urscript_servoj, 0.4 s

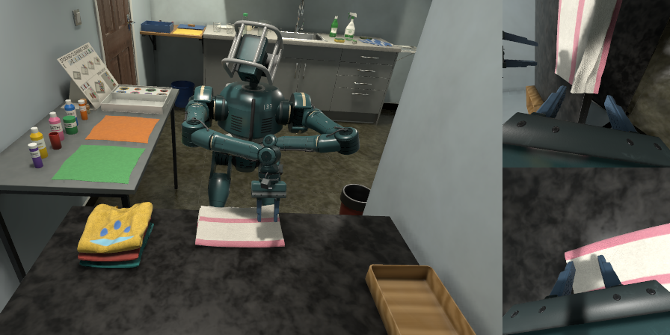R joints 94 1 -90 66 -106 80 65, 587 52 834, 38 4 -92, 2 -100 -3, 43. L joints 95 26 -112 142 -147 99 30, 382 84 791, 76 0 -65, -65 0 -76, 72. Torso joints 220. Base. Camera 1429 -74 1540, -85 6 -52, 2 100 8
servoj([1.6377, 0.0235, -1.5669, 1.1439, -1.8522, 1.4028, 1.1351]) # right
rq_move(155) # right
servoj([1.6544, 0.4564, -1.9580, 2.4787, -2.5652, 1.7313, 0.5173]) # left
rq_move(89) # left
set_torso([0.220])
set_base([0.000, 0.000, 0.0000])

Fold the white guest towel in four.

servoj([1.6097, -0.0620, -1.5868, 1.0174, -1.8636, 1.3774, 1.0974]) # right
rq_move(162) # right
servoj([1.6795, 0.2169, -2.1657, 2.4157, -2.7223, 1.8562, 0.7552]) # left
rq_move(61) # left
set_torso([0.218])
